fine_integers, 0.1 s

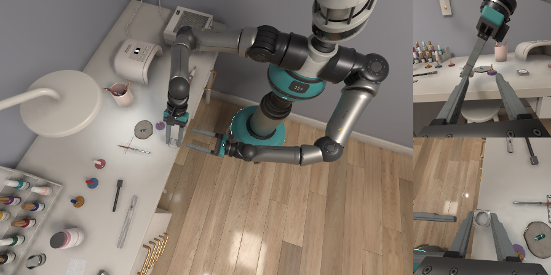R 405 -395 57, 53 2 -85, 3 -100 -1, 33. L 365 -334 54, 5 -100 -1, -100 -5 0, 54. Camera 625 -229 785, -36 -6 -93, -30 95 5
40542,-39465,5662,-30029,-448,-8607,3331,36453,-33425,5396,12537,-11971,12409,5422

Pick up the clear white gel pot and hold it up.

37213,-39229,6485,-30053,-683,-8514,0,36401,-33427,5407,12545,-11982,12425,5422
